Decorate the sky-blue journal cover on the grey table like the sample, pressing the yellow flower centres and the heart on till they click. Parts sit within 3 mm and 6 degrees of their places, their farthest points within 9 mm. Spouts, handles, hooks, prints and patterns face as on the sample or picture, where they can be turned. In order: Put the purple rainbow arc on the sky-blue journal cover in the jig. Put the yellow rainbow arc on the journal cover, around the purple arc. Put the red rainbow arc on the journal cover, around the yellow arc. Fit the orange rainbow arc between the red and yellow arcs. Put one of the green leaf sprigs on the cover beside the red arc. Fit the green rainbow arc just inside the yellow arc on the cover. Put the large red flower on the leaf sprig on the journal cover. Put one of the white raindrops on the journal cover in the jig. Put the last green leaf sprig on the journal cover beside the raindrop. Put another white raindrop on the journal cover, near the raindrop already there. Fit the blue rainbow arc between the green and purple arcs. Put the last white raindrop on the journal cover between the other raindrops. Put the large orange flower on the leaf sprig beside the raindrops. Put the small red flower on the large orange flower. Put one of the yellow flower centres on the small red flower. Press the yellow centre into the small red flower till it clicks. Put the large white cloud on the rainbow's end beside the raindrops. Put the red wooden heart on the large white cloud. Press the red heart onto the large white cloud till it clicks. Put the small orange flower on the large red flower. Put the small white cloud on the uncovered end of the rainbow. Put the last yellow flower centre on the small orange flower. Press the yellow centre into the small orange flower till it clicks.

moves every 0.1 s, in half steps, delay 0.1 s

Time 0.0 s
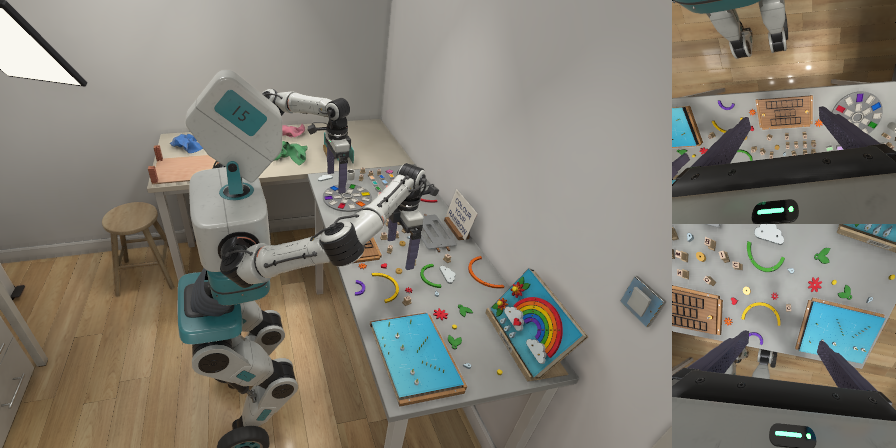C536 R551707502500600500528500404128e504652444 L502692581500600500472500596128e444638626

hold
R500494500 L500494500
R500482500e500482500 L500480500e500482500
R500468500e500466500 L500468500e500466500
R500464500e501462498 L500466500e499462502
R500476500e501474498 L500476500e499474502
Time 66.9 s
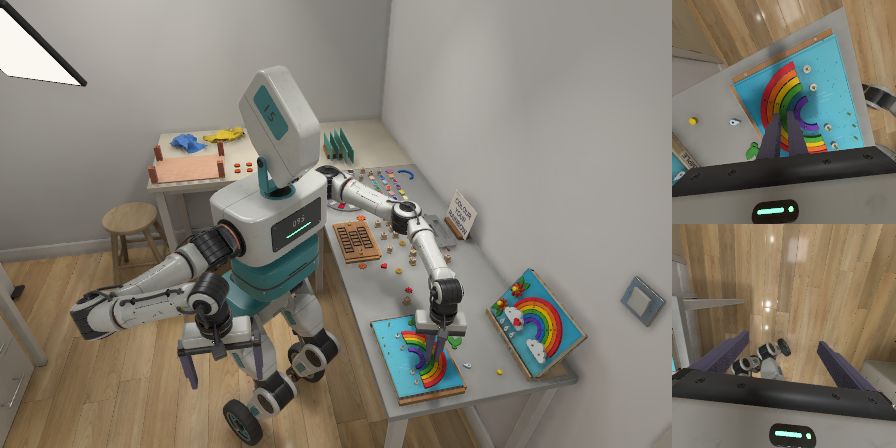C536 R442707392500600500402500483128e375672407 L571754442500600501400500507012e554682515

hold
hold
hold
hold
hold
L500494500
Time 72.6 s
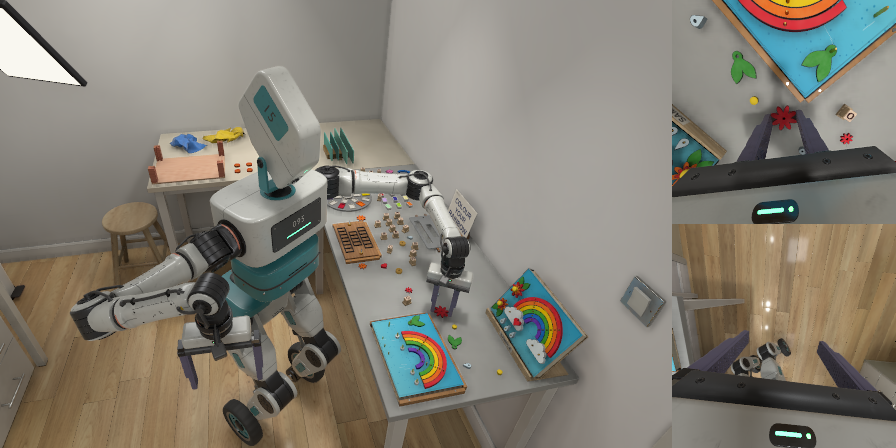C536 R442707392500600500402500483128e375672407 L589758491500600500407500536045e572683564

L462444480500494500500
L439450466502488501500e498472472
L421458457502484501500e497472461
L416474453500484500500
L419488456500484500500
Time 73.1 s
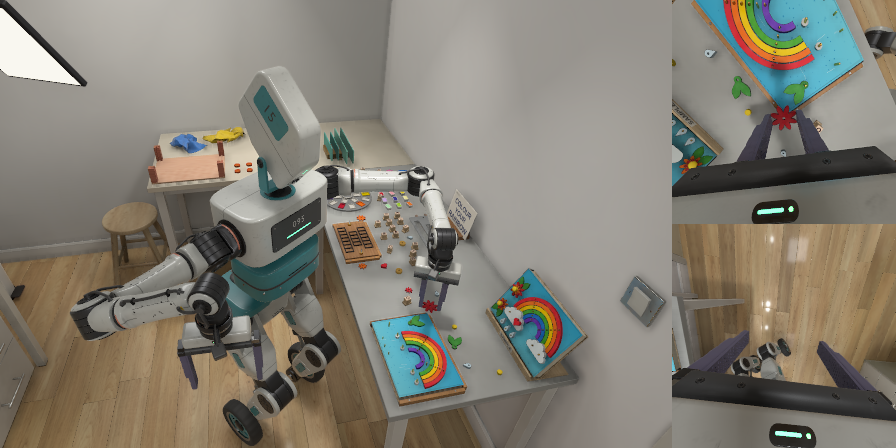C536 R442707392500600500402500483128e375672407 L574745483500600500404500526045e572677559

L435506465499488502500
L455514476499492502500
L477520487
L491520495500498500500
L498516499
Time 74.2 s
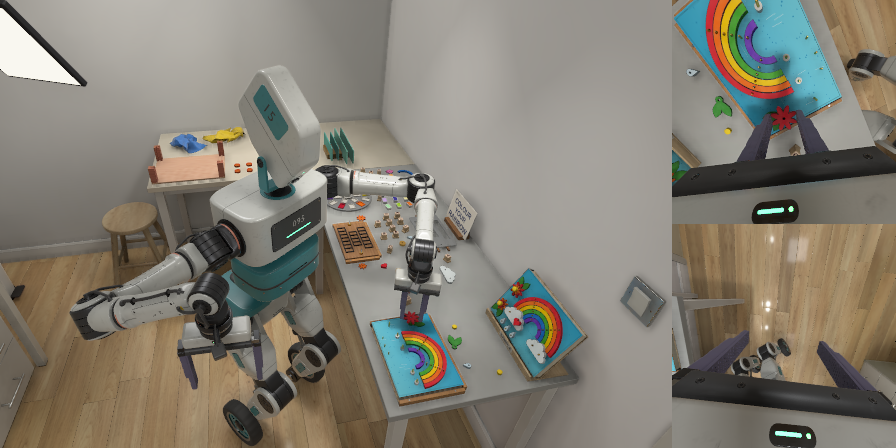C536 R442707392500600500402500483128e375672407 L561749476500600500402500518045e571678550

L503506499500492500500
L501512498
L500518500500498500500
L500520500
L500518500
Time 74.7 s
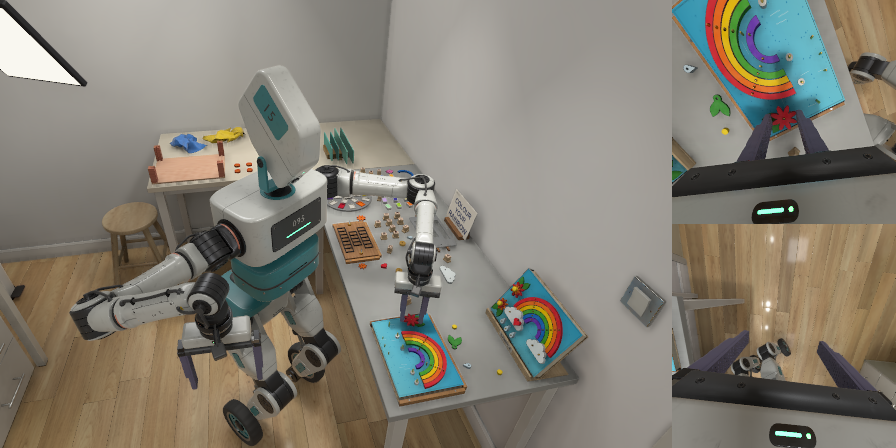C536 R441707392500600500402500483128e375672407 L561752475500600500401500514045e571679549

L500512500
L500506500500500500510
L500502500500500500506
hold
hold
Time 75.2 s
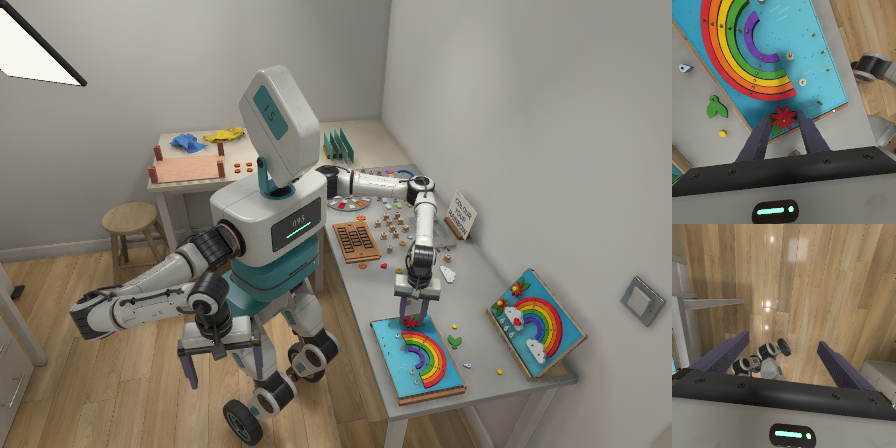C536 R442707392500600500402500483128e375672407 L561755475500600500401500514055e571681549

hold
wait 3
L500494500
L500486500
L501470503
L506458506500498500475
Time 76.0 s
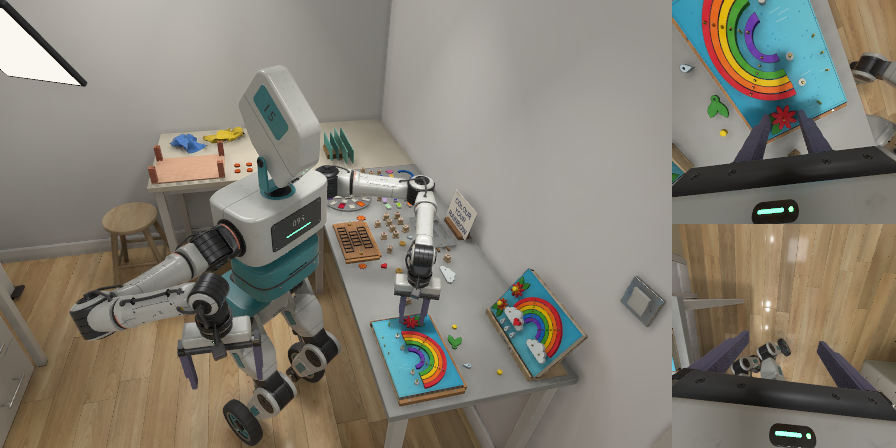C536 R442707392500600500402500483128e375672407 L561753475500600500401500514051e571680549

L520460523500494500500
L533468544500492500500
L549482565500490500500
L560492577500486500500
L564498583500484500500e498494579
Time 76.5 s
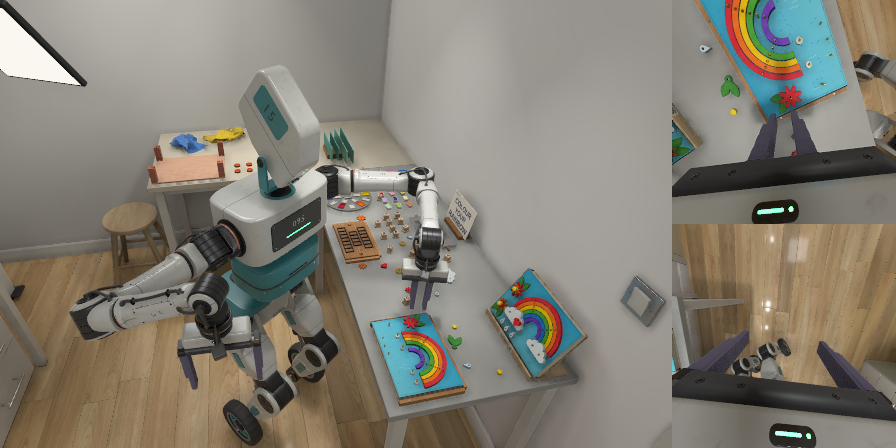C536 R441707392500600500402500483128e375672407 L568744484500600500400500508026e572676559

L564500583500486500500
L563502580500486500500
L559504575500486500500
L548514561502490501500
L534524544502492501500
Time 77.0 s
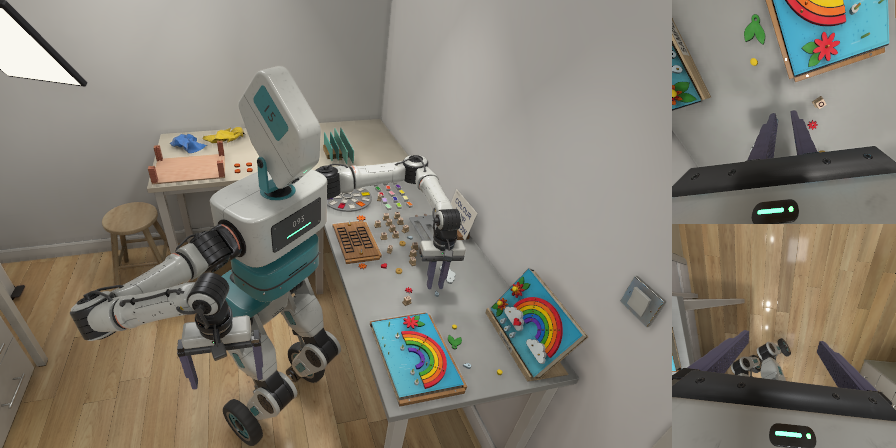C536 R442707392500600500402500483128e375672407 L585744506500600499400500494026e570677581

L520532525
L507532511
L501528503
L500522500
L500514500
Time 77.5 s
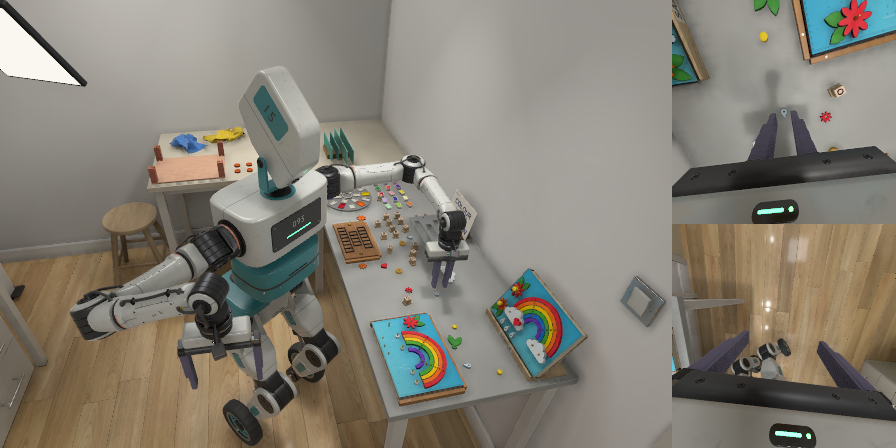C536 R442707392500600500402500483128e375672407 L590752513500600500400500491026e569680585

hold
hold
hold
L501506498
L501512498
L500522500
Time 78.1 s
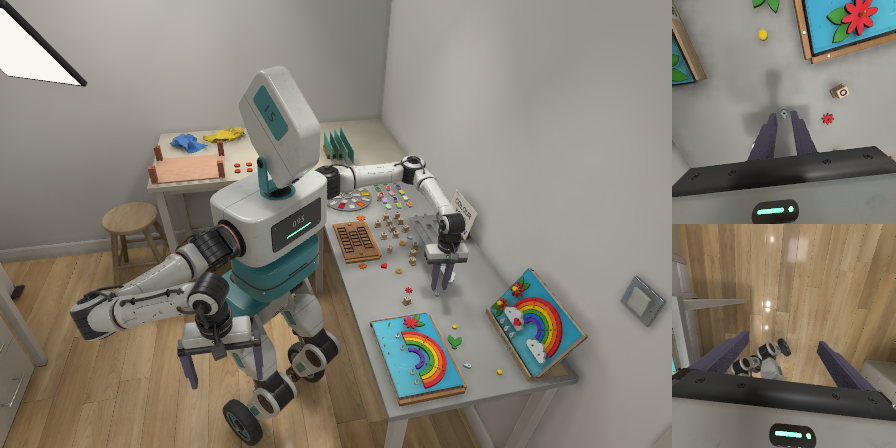C536 R441707392500600500402500483128e375672407 L590754513500600500400500491026e569681585

L500528500
L500530500
L500526500
L499516502
L500508500
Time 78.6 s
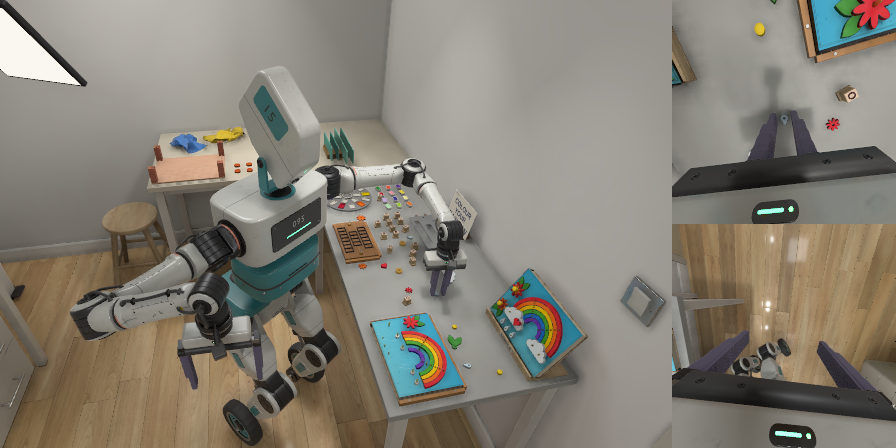C536 R442707392500600500402500483128e375672407 L590761513500600500400500491026e569683584

L500504500
hold
L500500500500498500474
hold
hold
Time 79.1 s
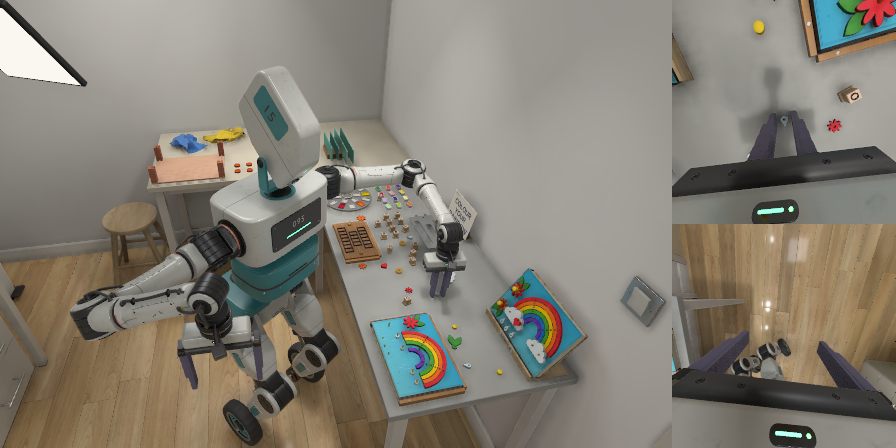C536 R442707392500600500402500483128e375672407 L590762513500600500400500490026e569684584

hold
hold
hold
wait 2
L500494500
L500488500
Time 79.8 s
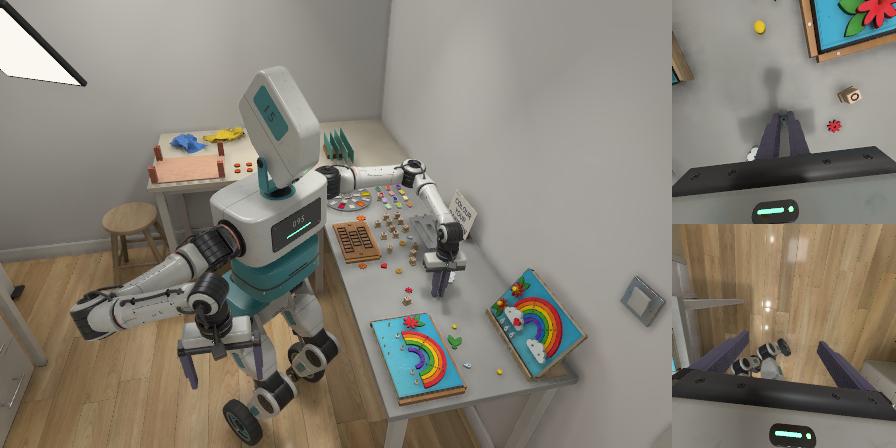C536 R442707392500600500402500483128e375672407 L590762513500600500400500490014e569684584

L500472500
L497458497500504500500
L486448485501512498500
L473446473500522500500e503474482
L453450454500536500500
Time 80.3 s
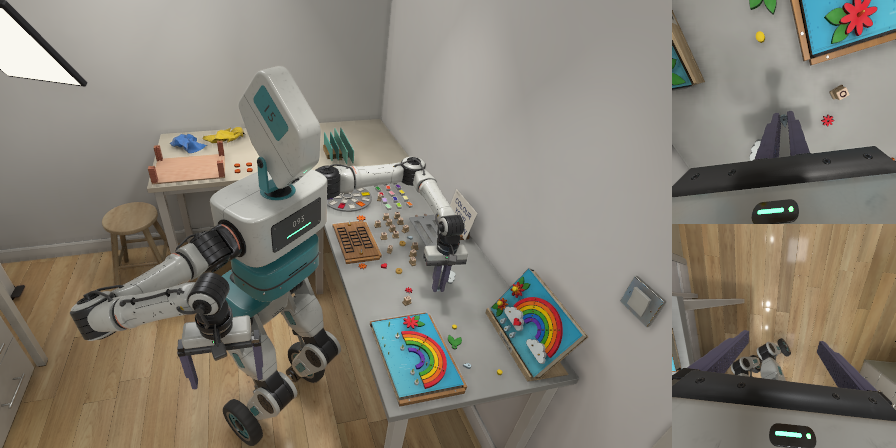C536 R442707392500600500402500483128e375672407 L589754511500600500400500494014e569681584

L439458439500548500500
L431472431500554500500
L430484430500556500500
L428494429500558500500
L428498427499556502500
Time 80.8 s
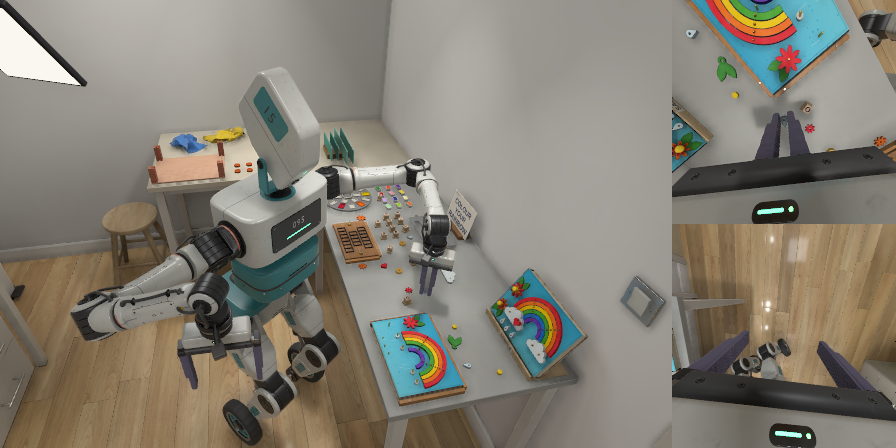C536 R442707392500600500402500483128e375672407 L573744495501600500407501538014e572676571

L428500427499556502500
L428502429500556500500
L428502429500556500500e488494417
L430500430499556502500
L433502433497554501500
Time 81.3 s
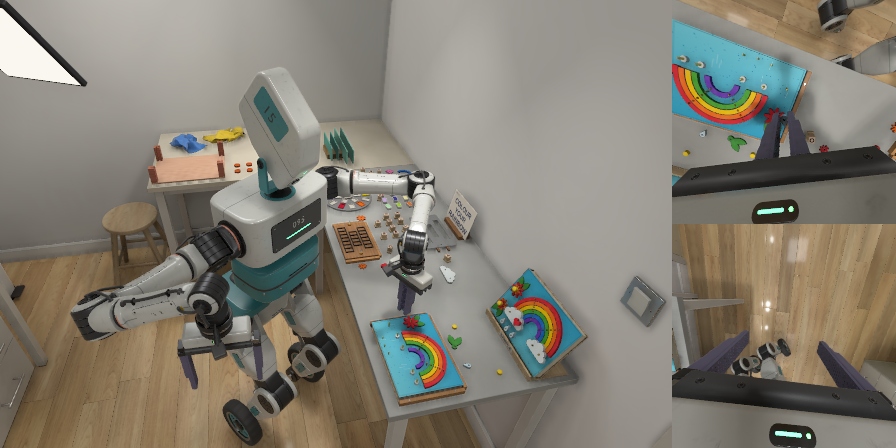C536 R442707392500600500402500483128e375672407 L553744476500600500440500580014e570676548

L440504437498550499500
L454510452498538499500
L468518467500524500500
L484522485499512502500
L494520494
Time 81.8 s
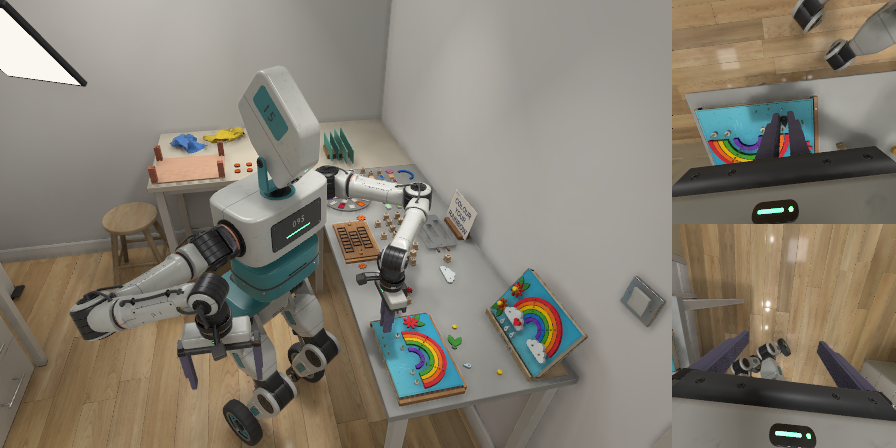C536 R441707392500600500402500483128e375672407 L539746461500600500476500597014e565677531

L500516500498502499500
L500512500
L500508500
L500504500
hold
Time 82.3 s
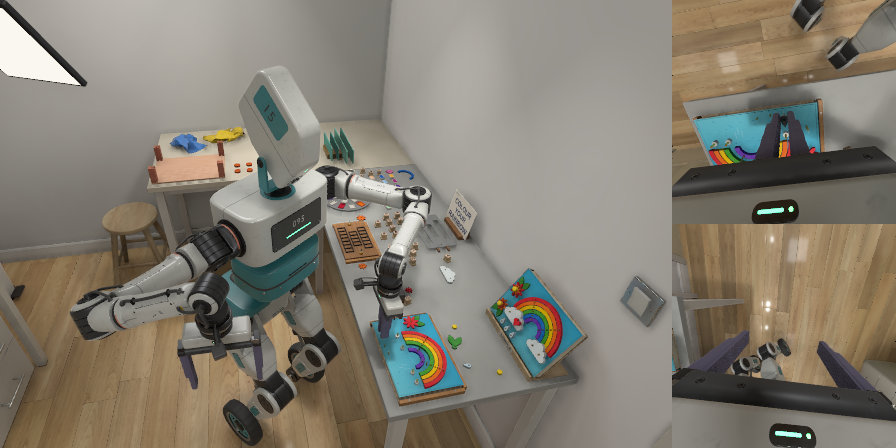C536 R442707392500600500402500483128e375672407 L538750460500600499479501598014e565679531

hold
L500504500
L500508500502500501500
L500514500
L500518500
L500520500
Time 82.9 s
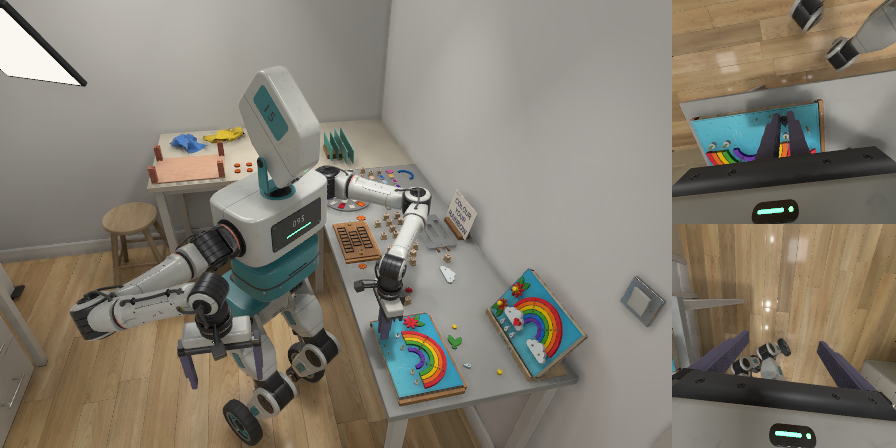C536 R442707392500600500402500483128e375672407 L538752460500600500479500598014e564680530

L500518500
L500512500
L498504499500500500510
L500500500500500500506
L500500500
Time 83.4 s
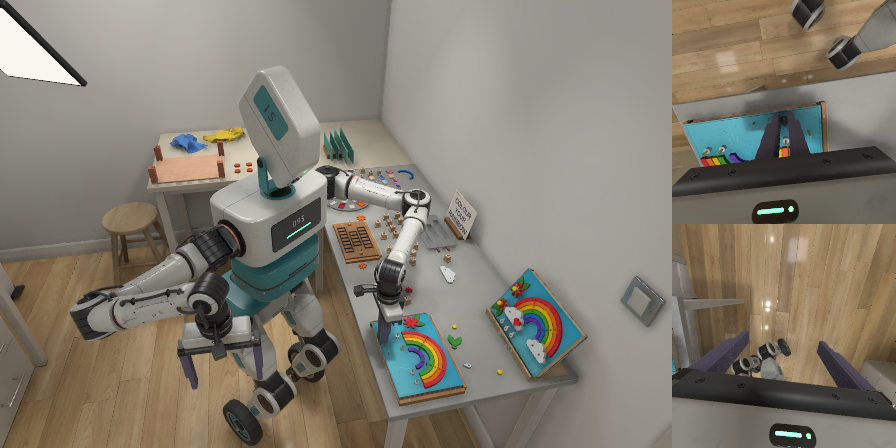C536 R442707392500600500402500483128e375672407 L538756460500600500479500598014e564682530

hold
hold
hold
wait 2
L500494500
L500486500498500499500
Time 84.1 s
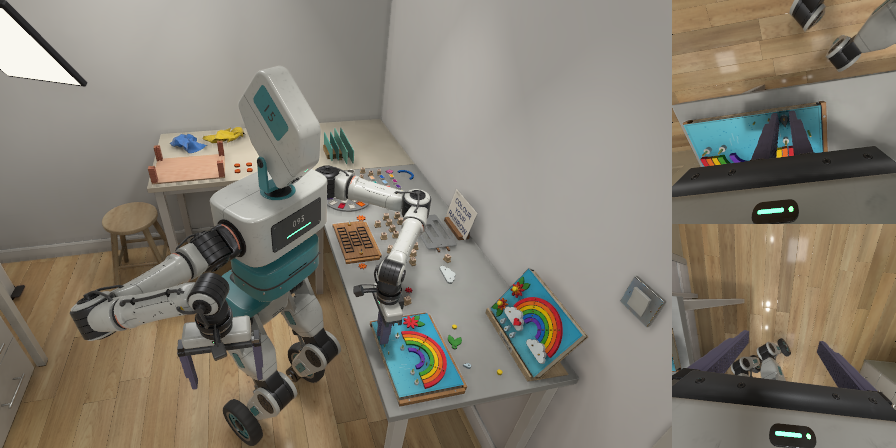C536 R442707392500600500402500483128e375672407 L538756461500600500479500598020e564682530

L500472500
L504460499500500500540
L523456501500500500540
L543462503500500500540
L570476505500500500540
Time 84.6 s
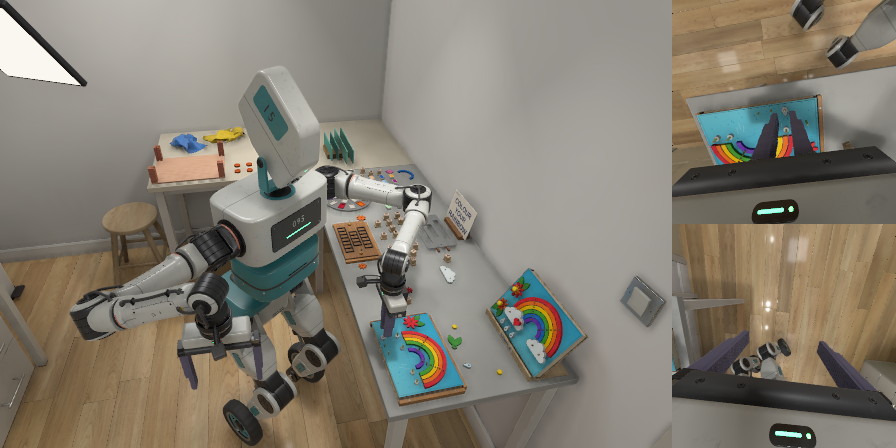C536 R441707392500600500402500483128e375672407 L541747460500600499479501598032e565678532

L591488505500502500522
L601496504
L601500504500502500500
L603502507501502498500
L603502507501504498500
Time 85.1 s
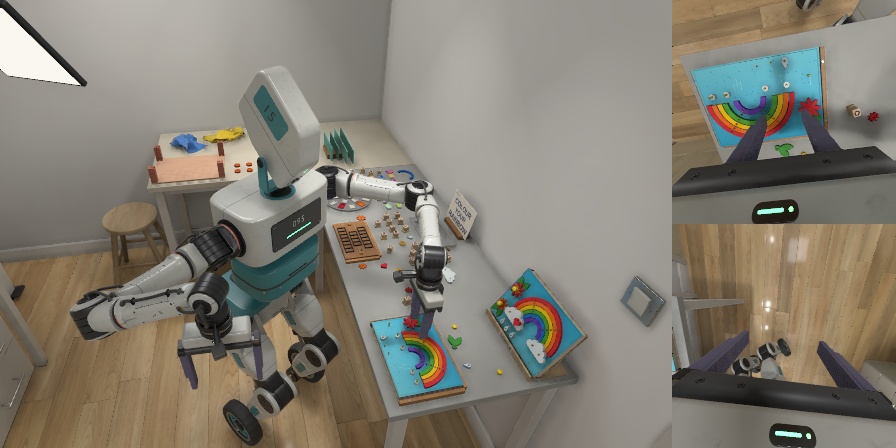C536 R442707392500600500402500483128e375672407 L566744462499600499481500598064e567677537

L599502506
L593504504
L573514502501502498500
L552526501
L527532500
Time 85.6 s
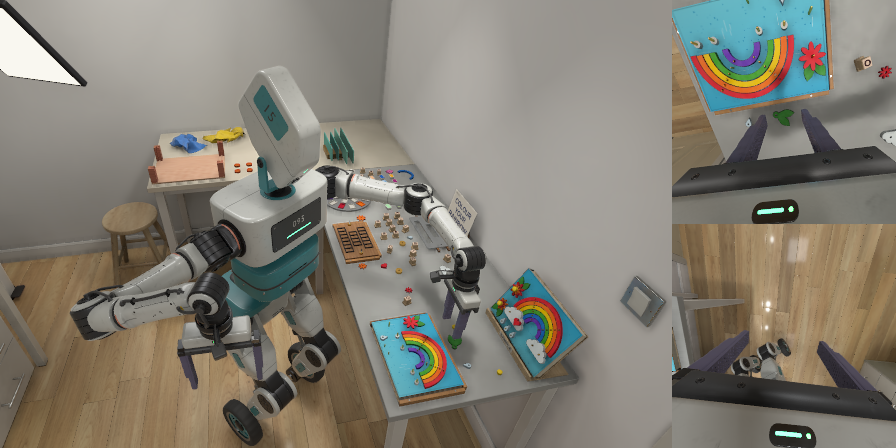C536 R442707392500600500402500483128e375672407 L590746463499600500483500599064e566679535

L511532499499500497500
L503528499
L502522501
L500512500
L500504500
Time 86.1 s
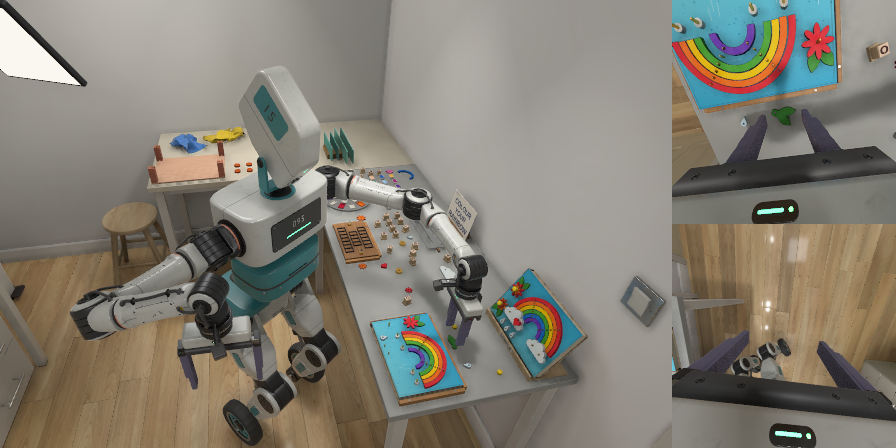C536 R442707392500600500402500483128e375672407 L592754463500600500483500599064e566683534

hold
hold
L498506499
L496512499
L498522499502502501500
L500530500
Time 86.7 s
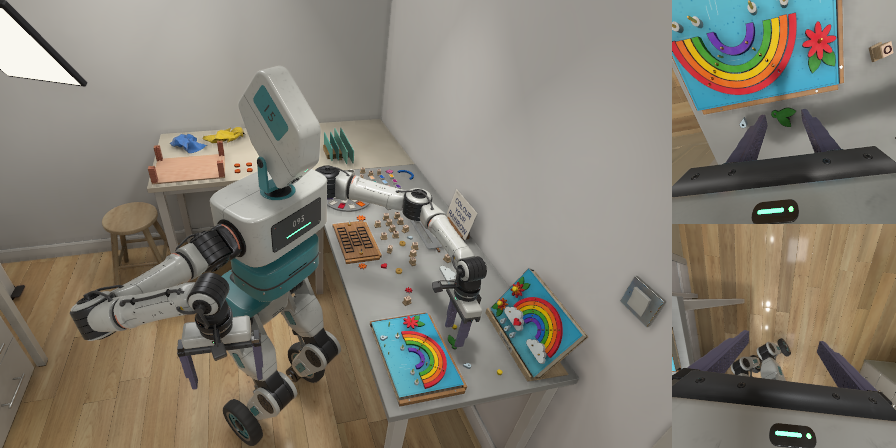C536 R442707392500600500402500483128e375672407 L592755463500600500483500599064e566683534

L500530500500500500500
L501524498
L500516500
L498510499
hold
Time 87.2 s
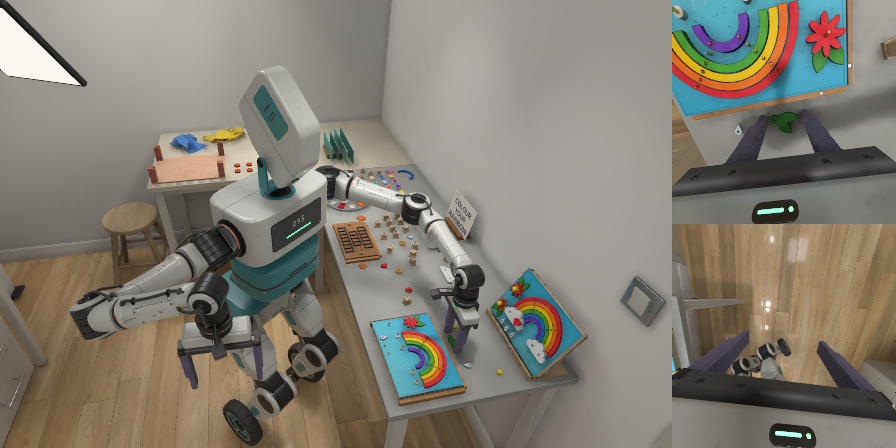C536 R442707392500600500402500483128e375672407 L592762463500600500484500599064e565687533

hold
L500498500500500500460
L500498500500500500460
L500500500500500500460
hold
L500500500500500500460
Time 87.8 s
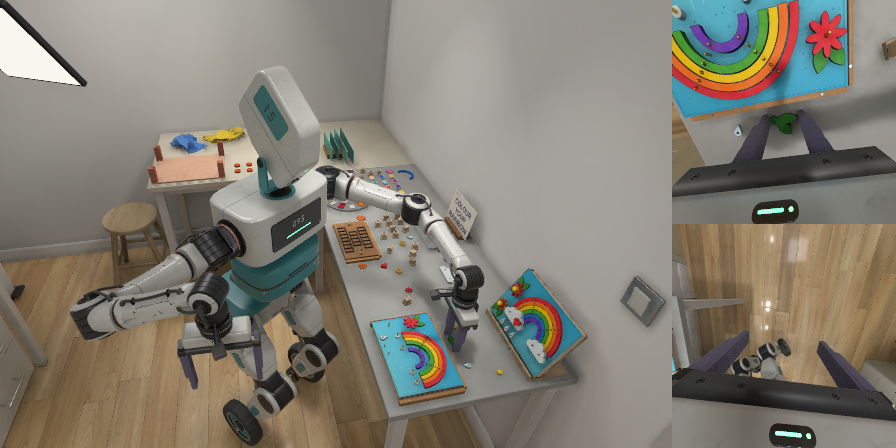C536 R442707392500600500402500483128e375672407 L592762463500600500484500599052e565687533

L500500500500500500490
L500500500500500500490
L500500500500500500490
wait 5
L500494500
L500486500
L500470500
L496454501500496500500
L482444503500482500500
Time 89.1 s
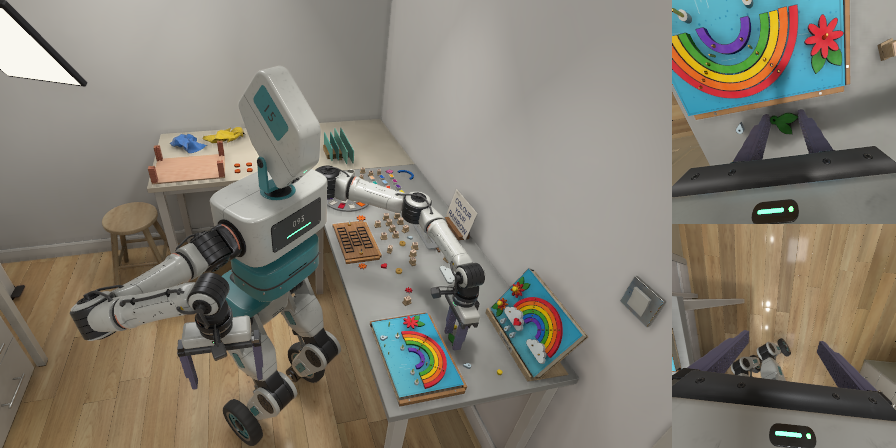C536 R442707392500600500402500483128e375672407 L592759463500600500484500599052e566685533

L469444505500466500500
L452450506500448500500e507466523
L439460508499434502500
L434476509499428502500
L434490511501426503500
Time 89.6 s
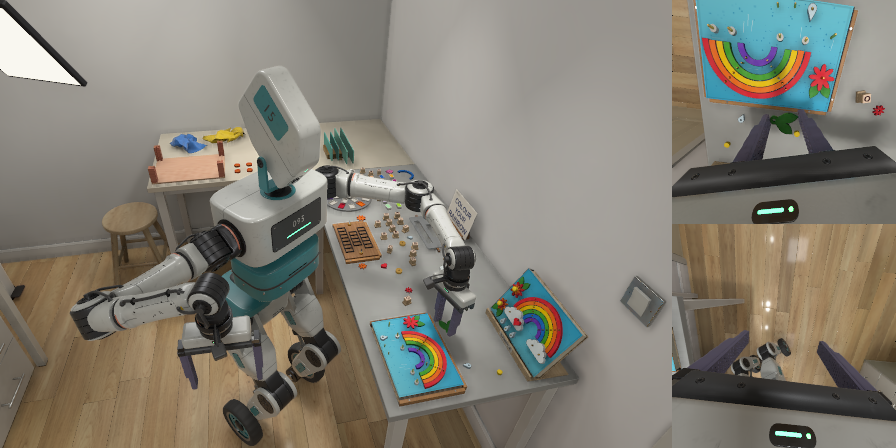C536 R441707392500600500402500483128e375672407 L582745464501600499448501586052e568677538

L432498510501426503500
L432500508499426502500
L432500508499426502500
L432500508499426502500
L434500509500424500500
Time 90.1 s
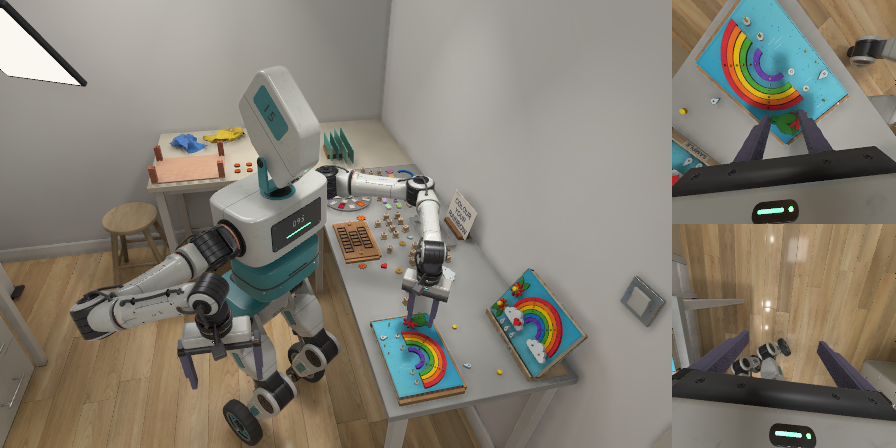C536 R442707392500600500402500483128e375672407 L563744467500600500405500533052e569676542

L434500511502424501500
L434500509501428503500
L439502508499432502500
L450508507500444500500
L463514505500458500500
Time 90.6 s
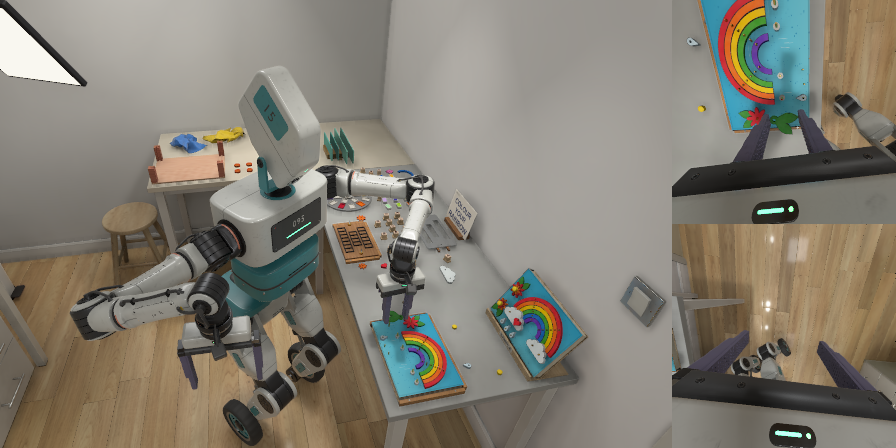C536 R442707392500600500402500483128e375672407 L546744469500600500406500466052e568675541

L478518504499476502500e498502493
L491520501499490502500e500502500
L498518499
L500514500
hold
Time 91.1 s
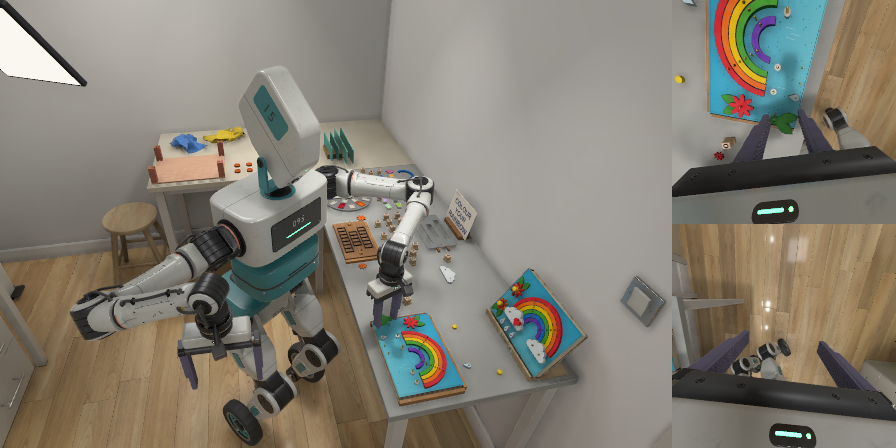C536 R441707392500600500402500483128e375672407 L540749470500600500415500447052e568676540

L500502500
hold
hold
L503504499501498498500
L503510499
L501516498
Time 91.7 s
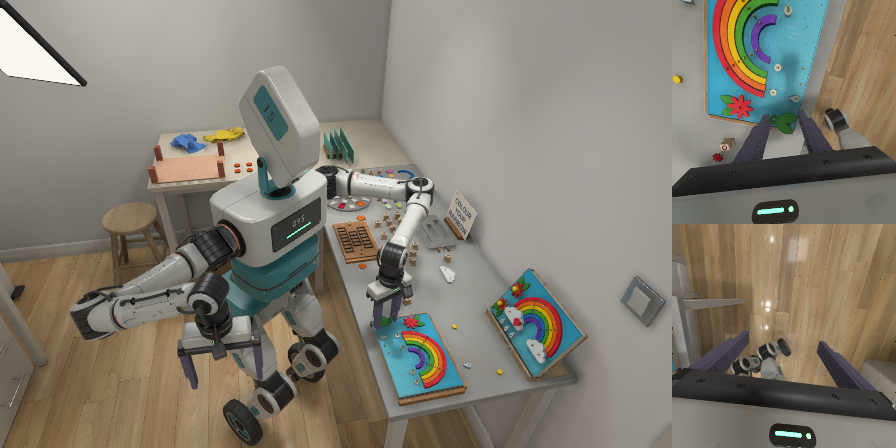C536 R442707392500600500402500483128e375672407 L540750470501600500416500446052e568676540

L500520500
L500522500
L500520500
L500514500
L500506500500500500510
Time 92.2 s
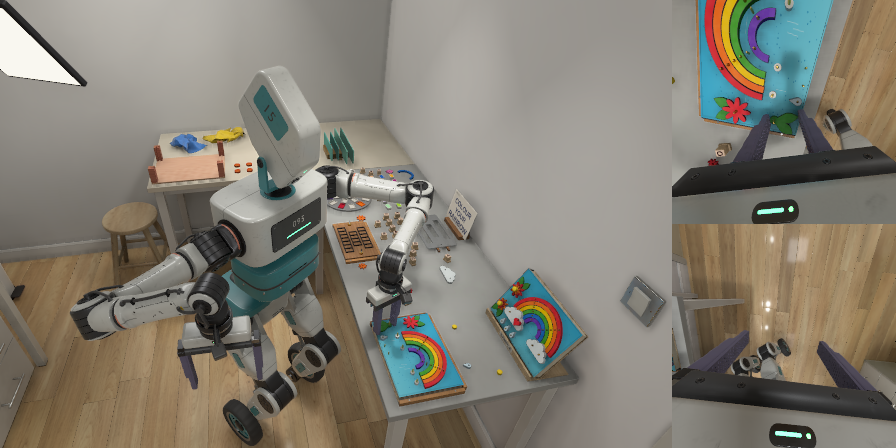C536 R442707392500600500402500483128e375672407 L540755470501600500416500446052e568679539

L500502500500500500506
hold
hold
hold
hold
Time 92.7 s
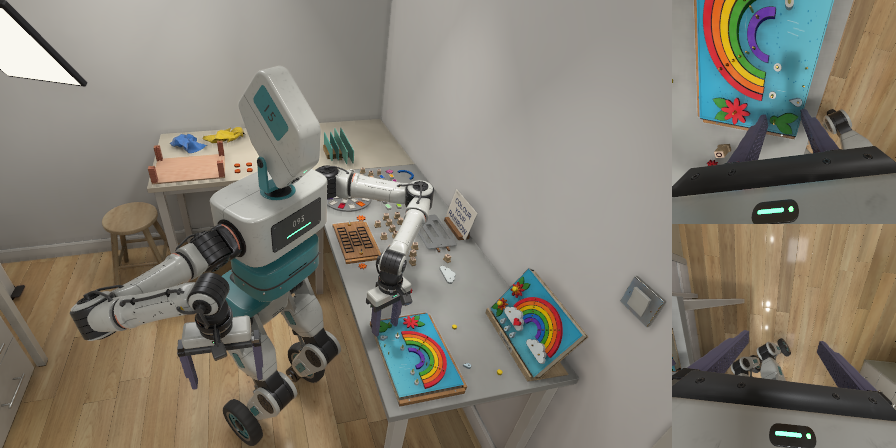C536 R442707392500600500402500483128e375672407 L540756470501600500416500446058e568679539

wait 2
L500494500
L500486500499500502500
L499470502
L503458505500498500468
L508456521500496500500
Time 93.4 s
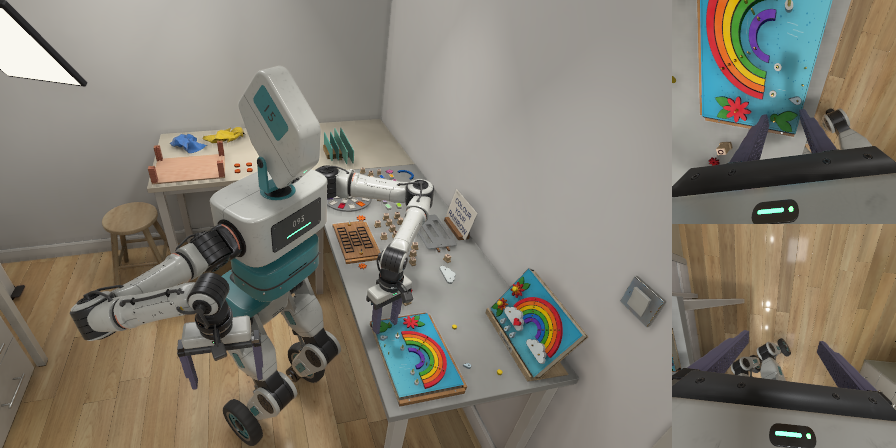C536 R442707392500600500402500483128e375672407 L540753470500600500416500446058e568678540

L514462544502492501500
L522476570502486501500
L529490589500482500500
L532496598500480500500
L531498602502480501500
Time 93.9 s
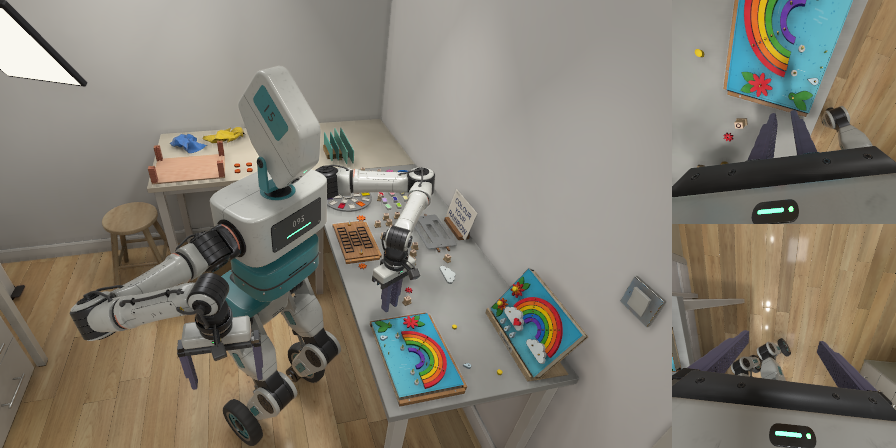C536 R442707392500600500402500483128e375672407 L545744485500600499422500438026e571674555

L531500602502482501500
L533502602502482501500e484502612
L533500602502480501500e474502609
L532500600502480501500e466508609
L532500600502480501500
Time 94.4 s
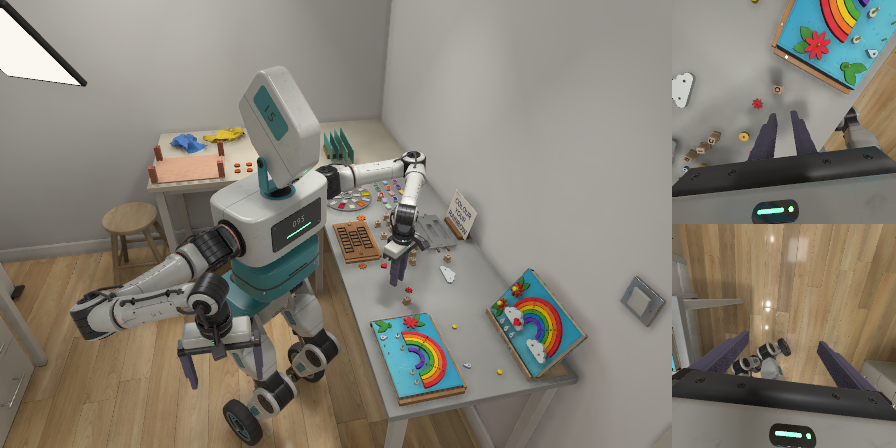C536 R442707392500600500402500483128e375672407 L554744512500600499434499425026e568675587

L531500602502480501500
L533500602502482501500
L533502602503482499500
L532502600503480499500
L532500600502480501500
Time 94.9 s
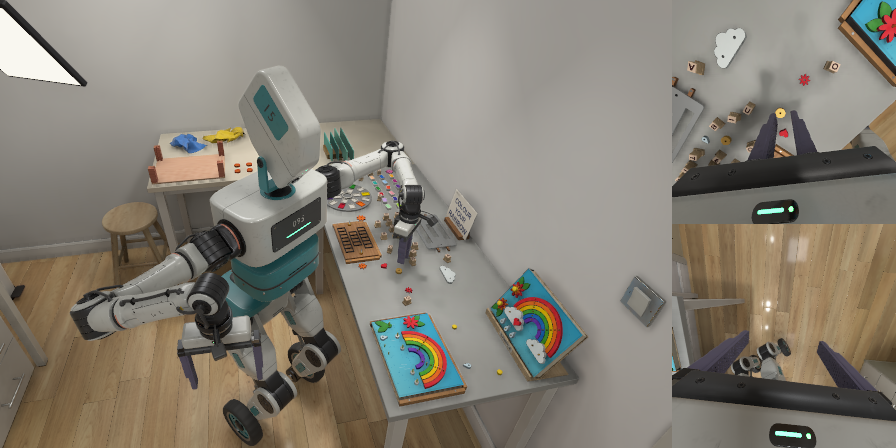C536 R442707392500600500402500483128e375672407 L563744540500600499449499414026e553680615

L534498601502480501500
L533500602502480501500e425520552
L533500602503480499500
L532500600501482498500
L531502597502482501500
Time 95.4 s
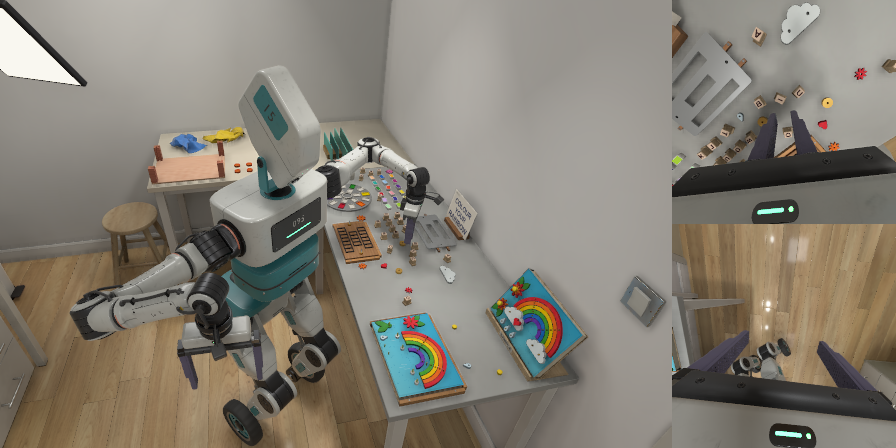C536 R442707392500600500402500483128e375672407 L572744568500600499467499406026e532685631

L530504593502482501500
L525514575503486499500e464510514
L519524554501490498500
L511530531500494500500
L504534514502496501500
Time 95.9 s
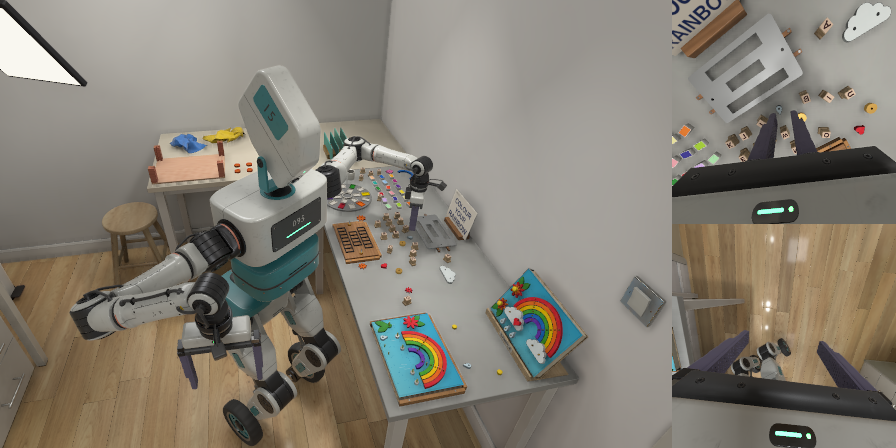C536 R441707392500600500402500483128e375672407 L579747590500600499480499402026e520687637

L501528503
L501520498
L501512498
L500506500
L500502500
